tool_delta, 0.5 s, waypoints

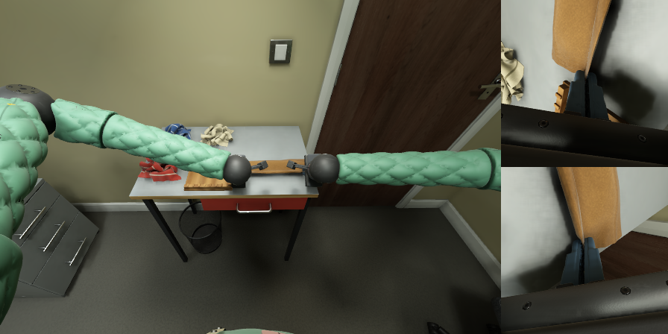R 216 598 544, 0 77 64, -2 -64 77, 3. L -41 596 538, 0 77 64, 0 64 -77, 2. Base. Head 0 46. Camera 1417, 0 72 69, 100 0 0

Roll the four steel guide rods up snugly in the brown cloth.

R500502497500499500514 L500500497500500500514 B500500500
